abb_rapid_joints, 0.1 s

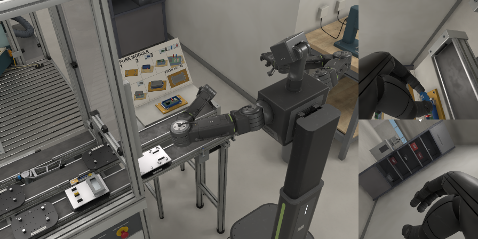R joints 60 75 -73 135 1 -71 73, 523 -296 190, 57 -28 -78, 81 4 58, 26, tips 13 20 104, 20 58 105, 5 59 105, -8 34 55, -18 33 50. L joints 71 69 -76 134 49 -57 -3, 479 196 158, 51 28 -81, -43 90 4, 7, tips 13 -26 105, 13 -52 106, 6 -38 53, -8 -36 47, -18 -35 43. Torso joints 860. Base. Camera -791 1068 1420, 65 -37 -67, -54 -84 -6
T_ROB_R: MoveAbsJ [59.7,74.5,-72.9,134.7,1.2,-71.2,73.3], vmax, fine, tool0;
T_ROB_R: g_MoveTo 26.3;
T_ROB_R: Set_thumb [12.7,19.8,104.3];
T_ROB_R: Set_index [19.6,58.4,105.4];
T_ROB_R: Set_middle [5.5,59.0,105.3];
T_ROB_R: Set_ring [-8.4,33.5,55.5];
T_ROB_R: Set_little [-18.2,33.2,49.7];
T_ROB_L: MoveAbsJ [71.4,68.9,-76.1,133.9,49.3,-56.6,-3.3], vmax, fine, tool0;
T_ROB_L: g_MoveTo 6.8;
T_ROB_L: Set_thumb [12.8,-25.7,104.8];
T_ROB_L: Set_index [12.8,-51.9,105.5];
T_ROB_L: Set_middle [5.6,-38.3,52.8];
T_ROB_L: Set_ring [-8.1,-35.7,47.0];
T_ROB_L: Set_little [-18.2,-34.9,42.5];
Set_torso [859.7];
Set_base [0.0,0.0,0.0];

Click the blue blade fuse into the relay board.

T_ROB_R: Set_thumb [12.6,19.7,104.3];
T_ROB_R: Set_middle [5.5,58.9,105.2];
T_ROB_R: Set_ring [-8.6,33.6,55.0];
T_ROB_R: Set_little [-17.7,33.2,48.9];
T_ROB_L: MoveAbsJ [70.1,63.4,-74.9,126.2,46.2,-59.1,6.2], vmax, fine, tool0;
T_ROB_L: g_MoveTo 0.0;
T_ROB_L: Set_thumb [14.5,-40.8,100.5];
T_ROB_L: Set_index [15.8,-37.4,100.7];
T_ROB_L: Set_middle [5.5,-38.4,52.8];
T_ROB_L: Set_ring [-8.2,-35.9,46.8];
T_ROB_L: Set_little [-17.7,-34.1,43.2];
